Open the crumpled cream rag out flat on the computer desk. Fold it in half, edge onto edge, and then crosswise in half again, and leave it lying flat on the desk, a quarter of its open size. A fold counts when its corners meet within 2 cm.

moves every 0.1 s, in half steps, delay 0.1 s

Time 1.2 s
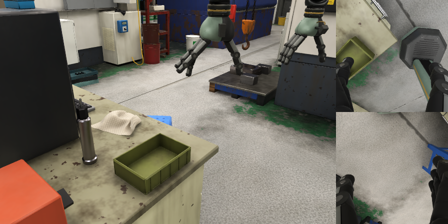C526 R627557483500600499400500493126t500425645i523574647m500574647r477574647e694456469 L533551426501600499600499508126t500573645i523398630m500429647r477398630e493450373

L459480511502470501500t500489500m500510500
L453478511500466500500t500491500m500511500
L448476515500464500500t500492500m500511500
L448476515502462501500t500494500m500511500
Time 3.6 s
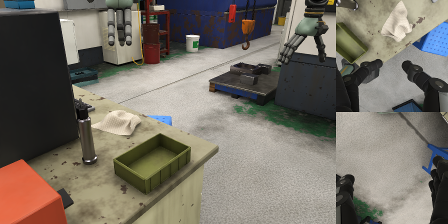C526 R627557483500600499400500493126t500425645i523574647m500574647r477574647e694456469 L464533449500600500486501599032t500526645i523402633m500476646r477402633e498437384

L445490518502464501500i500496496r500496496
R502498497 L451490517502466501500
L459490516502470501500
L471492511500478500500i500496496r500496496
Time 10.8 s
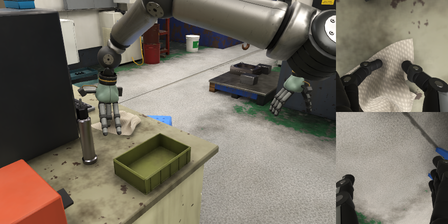C526 R627609483500600499400500493126t500425645i523574647m500574647r477574647e694509470 L444607452484598492455500589032t500525645i523399631m500476646r477399631e498501405

hold
L506508499501498498500
L517508508501492496500
L528506517502486494500t500501500m500499501
L536506523502480494500
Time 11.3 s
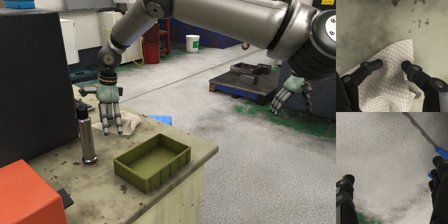C526 R627609483500600499400500493126t500425645i523574647m500574647r477574647e694509470 L445607453485599492452500588030t500525645i523399631m500477646r477399631e498502405

L540506524503478492500m500498502
L542504528505478494500
L540504526505478494500t500502501m500497502
L537504527505480494500m500496502
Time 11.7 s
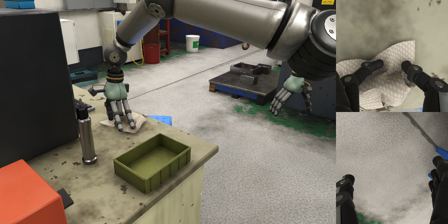C526 R627609483500600499400500493126t500425645i523574647m500574647r477574647e694509470 L452607458491599493440500580029t500525644i523399631m500478646r477399631e499502408

L536502526505482494500t500501501
L536502526504482495500m500495502
L536502526504482495500m500495502
L536502526505484497500m500495502
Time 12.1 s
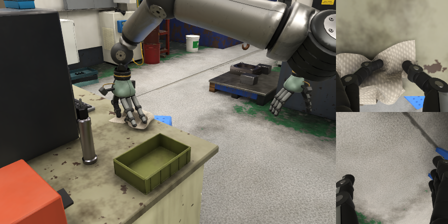C526 R627609483500600499400500493126t500425645i523574647m500574647r477574647e694509469 L459607465495600495429500570031t500526645i523399631m500478646r477399631e500502410

L536502526505484497500t500499500m500495502
L534500524505484497500
L531500525505486497500
L528500522505488497500
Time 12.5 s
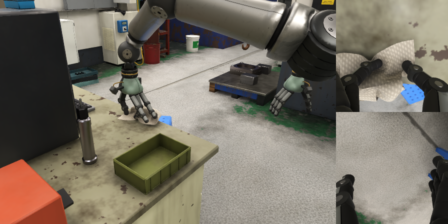C526 R627609483500600499400500493126t500425645i523574647m500574647r477574647e694509469 L466606470498600497421500561033t500526645i523399631m500476647r477399631e501502411

L522502517504490498500m500497501r500498498
L514502508
Lm500498500
hold
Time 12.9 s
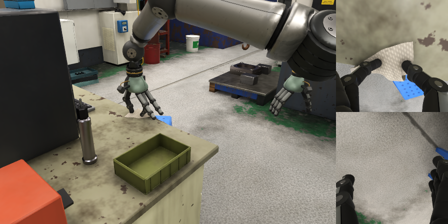C526 R627609483500600499400500493126t500425645i523574647m500574647r477574647e694509469 L470606474500600500417500556034t500526645i523399631m500475647r477399631e501502412

hold
hold
Lt500500499m500499500
hold
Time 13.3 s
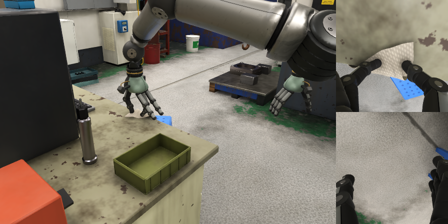C526 R627609483500600499400500493126t500425645i523574647m500574647r477574647e694509469 L470606474500600500417500556034t500526645i523399631m500475647r477399631e501503412

hold
Lm500500501
Lr500498498
Lt500497500i500499499m500506499r500499499
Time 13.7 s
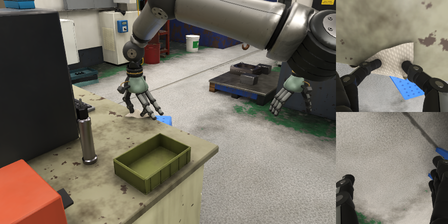C526 R627609483500600499400500493126t500425645i523574647m500574647r477574647e694509469 L470607474500600500417500556034t500526645i523399631m500475647r477399631e501503412

L501500498t500493499i500503502m500511497r500502502
Li500506505r500506505
Li500506505m500505499r500506505
hold
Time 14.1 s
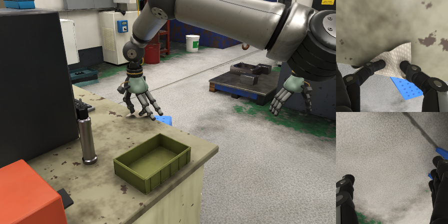C526 R627609483500600499400500493126t500425645i523574647m500574647r477574647e694509469 L470607475500600500417500556021t500521644i523404635m500483645r477402633e501503412

Lm500499501r500502501
Li500498499r500499499
Lt500500501i500497498m500498501r500497498
Li500496497r500494496
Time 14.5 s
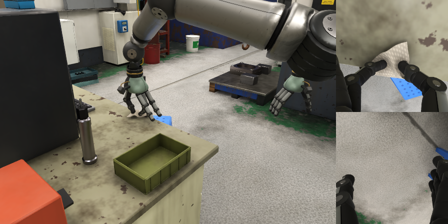C526 R627609483500600499400500493126t500425645i523574647m500574647r477574647e694509469 L470607475500600500417500556018t500519644i523406637m500484645r477408638e501503412

Li500496496m500498501r500494495
Li500496497r500496496
Lr500496497
Li500496497r500495496
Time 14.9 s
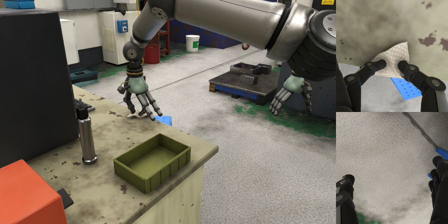C526 R627609483500600499400500493126t500425645i523574647m500574647r477574647e694509469 L470607475500600500417500556019t500519644i523404635m500483646r477405635e501503412

hold
Li500497497
Lr500498498
Li500499499
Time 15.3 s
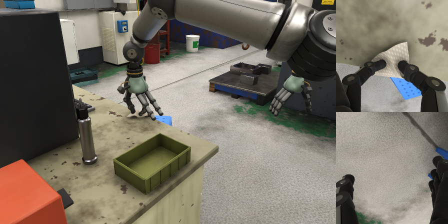C526 R627609483500600499400500493126t500425645i523574647m500574647r477574647e694509469 L470607475500600500417500556019t500519644i523400632m500483646r477400632e501503412

hold
hold
hold
hold
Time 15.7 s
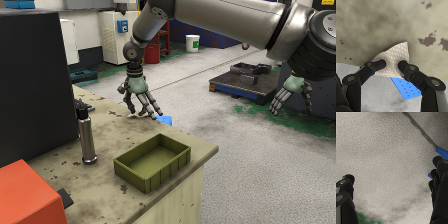C526 R627609483500600499400500493126t500425645i523574647m500574647r477574647e694509469 L470607475500600500417500556019t500519644i523399631m500483646r477402633e501503412

hold
hold
hold
hold
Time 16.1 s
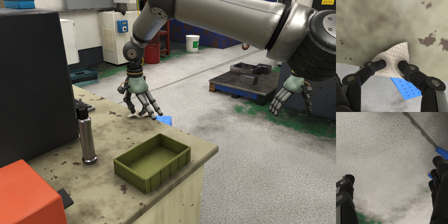C526 R627609483500600499400500493126t500425645i523574647m500574647r477574647e694509469 L470607475500600500417500556019t500519644i523399631m500483646r477402633e501503412

hold
hold
hold
hold
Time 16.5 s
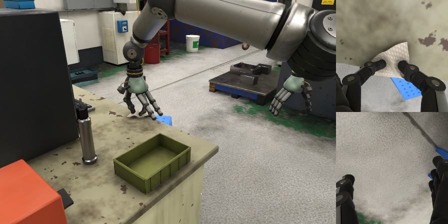C526 R627609483500600499400500493126t500425645i523574647m500574647r477574647e694509469 L470607475500600500417500556019t500519644i523399631m500483646r477402633e501503412

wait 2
Lr500496496
L502500497m500498501
L502502497498500499500t500502501i500499499m500497501
L501504498t500503501i500498498
L501504498500500497500m500496501r500493494
Lt500504500
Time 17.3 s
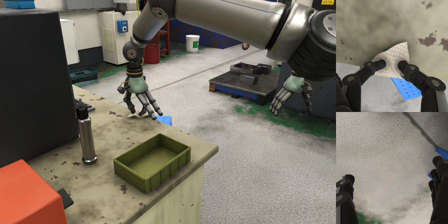C526 R627609483500600499400500493126t500425645i523574647m500574647r477574647e694509469 L470607475501600499417501556020t500519645i523399630m500482646r477402633e501503413

Lt500505500m500496501r500496496
Lt500505501m500496501
Lt500505501m500495501
Lm500495502
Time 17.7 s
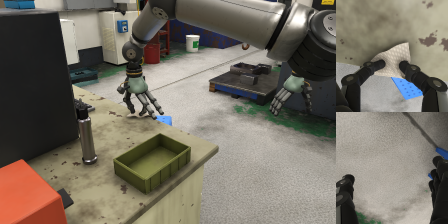C526 R627609483500600499400500493126t500425645i523574647m500574647r477574647e694509470 L470607475502600500417502556023t500521644i523397629m500481646r477398629e501503413

Lm500495502
Lt500505502m500494502
Lt500509502m500489502
L502506497t500513501m500485501
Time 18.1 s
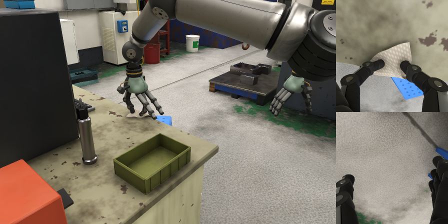C526 R627609483500600499400500493126t500425645i523574647m500574647r477574647e694509469 L470607475502600500417502556027t500523645i523397629m500479646r477398629e501503413

Lt500516500m500483501
L501506496t500515500m500484501
Lt500512500
L500504497m500489501
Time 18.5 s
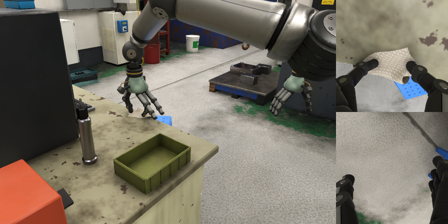C526 R627609483500600499400500493126t500425645i523574647m500574647r477574647e694509469 L471607475502600500417502556047t500534645i523397629m500469646r477398629e501503413

Lt500504500m500496501
Lt500495500i500502502m500507499r500502502
Lt500489499i500506505m500516497r500504504
Lt500485497m500521494r500506505
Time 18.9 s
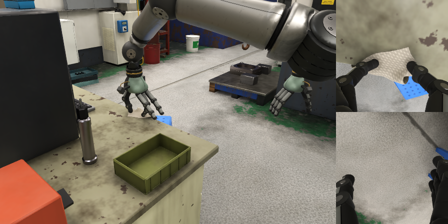C526 R627609483500600499400500493126t500425645i523574647m500574647r477574647e694509470 L470607475502600500417502556044t500533644i523398630m500472645r477398630e501503413

Lt500488498i500506505m500514497r500506505
Lt500492499i500506505m500505500r500506505
L502502497t500497501i500507505m500498503r500506505
L502504497t500499502i500507505m500496503r500507505
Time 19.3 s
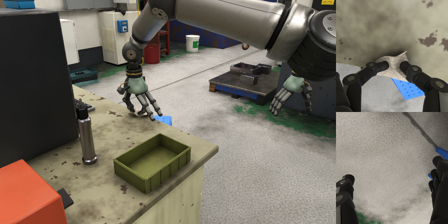C526 R627609483500600499400500493126t500425645i523574647m500574647r477574647e694509469 L470607475501600500417501556017t500522642i523406636m500487643r477405635e501503413

Lm500496502r500502502
Lm500497502r500498499
Li500499499r500497498
Lt500501501i500496497m500497501r500496496
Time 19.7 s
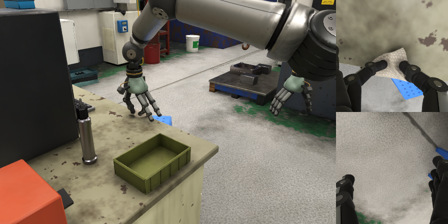C526 R627609483500600499400500493126t500425645i523574647m500574647r477574647e694509470 L470607475501600500417501556019t500521643i523411640m500485645r477407637e501503413

Li500494496r500495496
Li500494496m500497501
Li500495496r500494495
Li500496497r500495496
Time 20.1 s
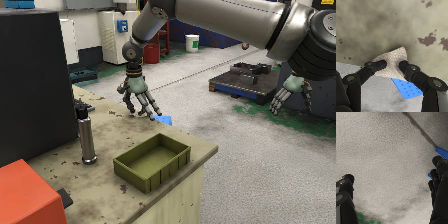C526 R627609483500600499400500493126t500425645i523574647m500574647r477574647e694509469 L470607475501600500417501556019t500521644i523405635m500484645r477404635e501503413

Li500497497
Li500497498r500496497
Lm500497501
Lm500497502
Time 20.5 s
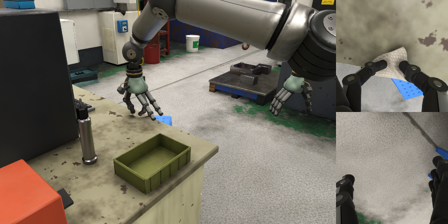C526 R627609483500600499400500493126t500425645i523574647m500574647r477574647e694509469 L470607475501600500417501556019t500521644i523401632m500484645r477400632e501503413

Li500499499
Li500499499r500498498
L504504495
hold
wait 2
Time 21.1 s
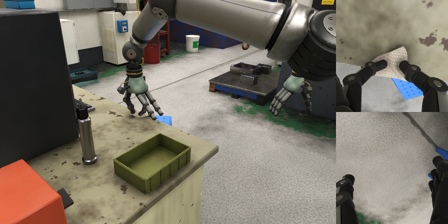C526 R627609483500600499400500493126t500425645i523574647m500574647r477574647e694509469 L470607475501600500417501556020t500522644i523399631m500484645r477401633e501503413

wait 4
L501506496498498499500r500496496
L506506489498492499500
L510506480500484500500i500499499m500496501r500497498
L513504470500474500500t500500501i500498498
L515504461498468499500r500496496
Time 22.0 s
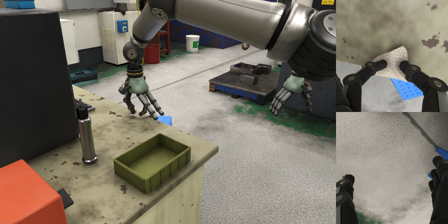C526 R627609483500600499400500493126t500425645i523574647m500574647r477574647e694509469 L471607474501600500414501551020t500522644i523399631m500484645r477401633e500503411

L512506459498466499500m500495502
L510506455497464500500r500498498
L503506447497466500500t500500501m500495502
L498506440498468499500
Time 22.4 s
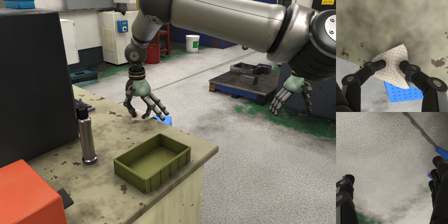C526 R627609483500600499400500493126t500425645i523574647m500574647r477574647e694509469 L474607466501600500404501529022t500522644i523397629m500482646r477398629e496505401

L492506435498470499500m500495502
L488506437498472499500m500495502
L485506438498472499500
L489532410489474501500
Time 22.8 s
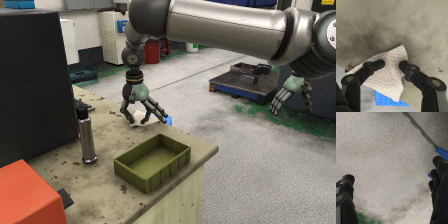C526 R627609483500600499400500493126t500425645i523574647m500574647r477574647e694509469 L472607455501600500400501507023t500521645i523397629m500480646r477397629e492512388

L499506453496482502500
L495482483507484501500t500503502
L480498451503482500500
L470506418500478500500t500502500m500496502
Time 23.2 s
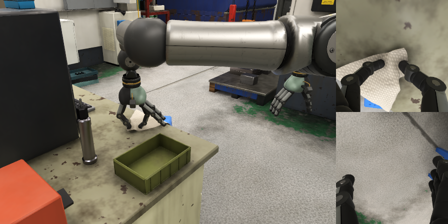C526 R627609483500600499400500493126t500425645i523574647m500574647r477574647e694509469 L471607448501600500400501494023t500521645i523397629m500480646r477397629e491521380

L467506403498476499500
L471504411500478497500m500498501
L478504437500484500500m500499501
R500500500 L485504455499486502500t500499500
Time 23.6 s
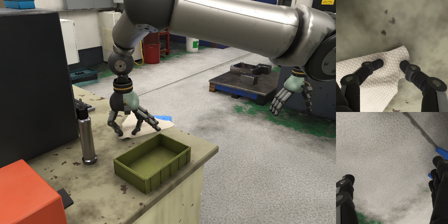C526 R627609483500600499400500493126t500425645i523574647m500574647r477574647e694509470 L466607433502600500402502481027t500522645i523397629m500478647r477397629e493503372

L486506459499488502500m500500501
L487506465500490500500m500500501
L493506477m500500501
Lm500500501
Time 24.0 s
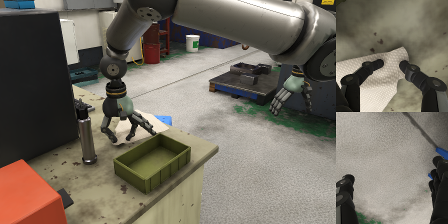C526 R627609483500600499400500493126t500425645i523574647m500574647r477574647e694509470 L463607425502600500404502472025t500521645i523397629m500479647r477397629e495499368

Lt500501500
Lm500500501
L501496498
L503480500499500504500m500500501
L506466502501500506500t500502500m500499500
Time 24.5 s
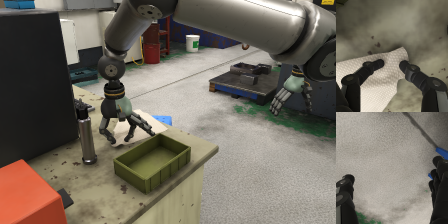C526 R627609483500600499400500493126t500425645i523574647m500574647r477574647e694509470 L462606424502600500404502471025t500522645i523397629m500479647r477397629e495498367

L514464508501498506500t500505500m500496499
L520474513500494503500t500508500m500493499
L524486518500492500500t500510500m500490499
L525490520500492500500t500512500m500489500
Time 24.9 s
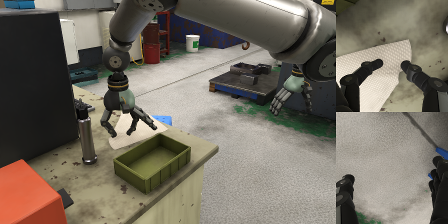C526 R627609483500600499400500493126t500425645i523574647m500574647r477574647e694509470 L464601426499600500405499469032t500526645i523397629m500476647r477397629e496495366

L525492520500492500500t500512500m500488500
L526492518500492500500t500513500m500488500
L525492517500492500500t500513500m500488500
L524494518500492500500t500511500m500489500
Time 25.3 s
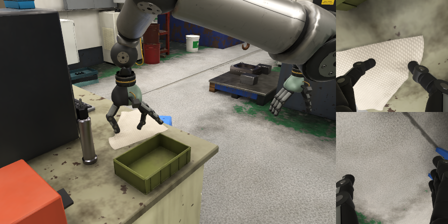C526 R627609483500600499400500493126t500425645i523574647m500574647r477574647e694509469 L470599430499600500407499463058t500538645i523397629m500463647r477397629e496496367

L524496518500492500500
L522500514500494500500
L519500512500496500500
L517500511501496498500
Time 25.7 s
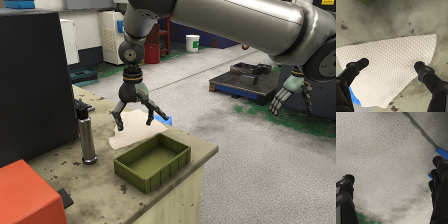C526 R627609483500600499400500493126t500425645i523574647m500574647r477574647e694509469 L474599434499600499409499458078t500548645i523397629m500452647r477397629e495498369

L517502511501496498500
L517502511502496501500
L517502511
L517502511500498500500e497506513
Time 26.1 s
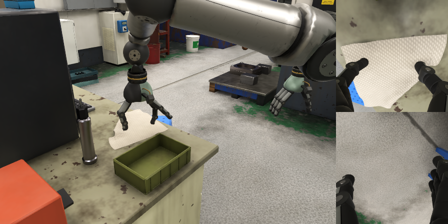C526 R627609483500600499400500493126t500425645i523574647m500574647r477574647e694509469 L477599437499600500410499455079t500549645i523397629m500452647r477397629e494500370

L517504511500496500500e499500514
L515506510500496500500e498506516
L515510510500496500500e496514512
L514518508
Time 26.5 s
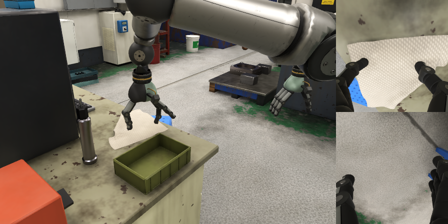C526 R627609483500600499400500493126t500425645i523574647m500574647r477574647e694509469 L480601440499600500412499453079t500549645i523397629m500452647r477397629e494501372

L509524505
L504528501
L501518498
hold
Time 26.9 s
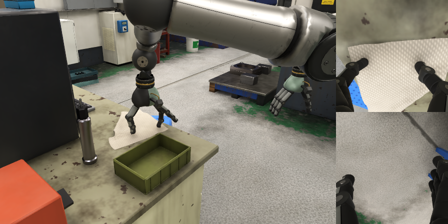C526 R627609483500600499400500493126t500425645i523574647m500574647r477574647e694509469 L482606441499600499412499452079t500549645i523397629m500452647r477397629e493505374

hold
L502502497
hold
L501504496
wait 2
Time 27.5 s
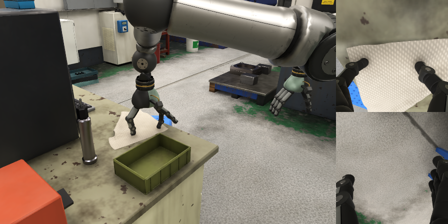C526 R627609483500600499400500493126t500425645i523574647m500574647r477574647e694509469 L482607441500600500412500452079t500549645i523397629m500452646r477397629e493505374

L502504497
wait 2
L500504497
L496506502499508502500
L489506507499516502500
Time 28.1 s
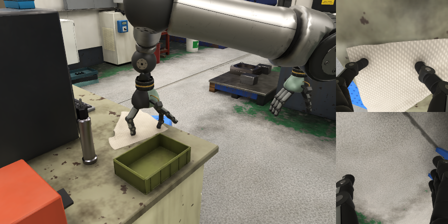C526 R627609483500600499400500493126t500425645i523574647m500574647r477574647e694509470 L482607442500600500412500453080t500549645i523397629m500452646r477397629e493505374

L482506514499524502500
L477506520499532502500
L474506523499538502500m500503501
L473506522498538503500
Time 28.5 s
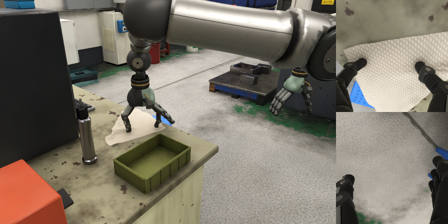C526 R627609483500600499400500493126t500425645i523574647m500574647r477574647e694509469 L478607446501600500404501472082t500549645i523397629m500449646r477397629e492510377

L471506521499538502500t500501499m500505501
L474508517499536502500
L477508523499538502500t500498500i500501501m500506501r500501501
L479506527499540502500t500494501i500504504m500512501r500504504
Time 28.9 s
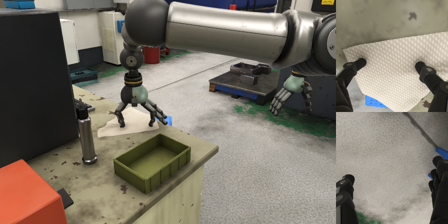C526 R627609483500600500400500493126t500425645i523574647m500574647r477574647e694509470 L472607451501600500400501499083t500549644i523397629m500448646r477397629e491514383

L482506526500540503500t500490500i500506505m500518500r500506505
L485506526500540503500t500490500i500506505m500517500r500506505
L489508527502538501500t500493500i500506505m500511500r500506505
L491506528500538500500t500493500i500506505m500508500r500506505
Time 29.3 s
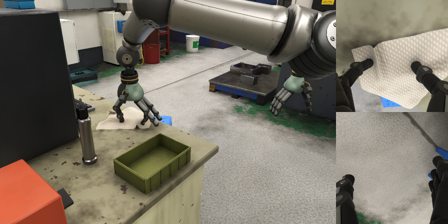C526 R627609483500600499400500493126t500425645i523574647m500574647r477574647e694509470 L468607457501600499404501527061t500541645i523403634m500462646r477403634e494505394

L493506528499538502500t500494500i500507505r500507505
L495506529499540502500i500502501m500503500r500502501
L496506528500538500500t500497500i500498498r500498498
L496506528500538500500i500498498r500498498
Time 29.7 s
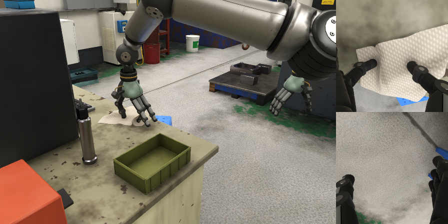C526 R627609483500600499400500493126t500425645i523574647m500574647r477574647e694509470 L466607464500600498415501553050t500534644i523409638m500467646r477409638e498502403

L497506526500540500500i500499499m500501501r500499499
L499506527500540500500i500498498r500498498
L499506527500538500500t500500501i500496497r500496497
L501506528502538501500i500495497r500495497
